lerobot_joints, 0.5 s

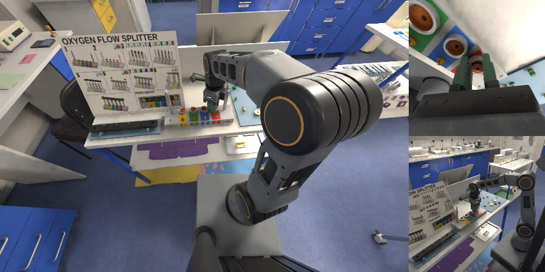R joints -18 7 109 0 65 -47, 432 122 55, 0 0 -100, 91 -41 0, 21. Torso joints 303. Base. Camera 8 166 495, 52 -1 -86, -1 -100 0
{"j1.pos": -18.3, "j2.pos": 6.5, "j3.pos": 108.6, "j4.pos": -0.2, "j5.pos": 64.9, "j6.pos": -47.1, "grip.pos": 22, "t1.pos": 302.5, "forward.pos": 0.0, "left.pos": 0.0, "turn_left.pos": 0.0}

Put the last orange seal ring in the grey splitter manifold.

{"j1.pos": -18.3, "j2.pos": 6.5, "j3.pos": 108.6, "j4.pos": -0.3, "j5.pos": 64.9, "j6.pos": -47.5, "grip.pos": 39, "t1.pos": 302.5, "forward.pos": 0.2, "left.pos": 0.0, "turn_left.pos": 0.0}
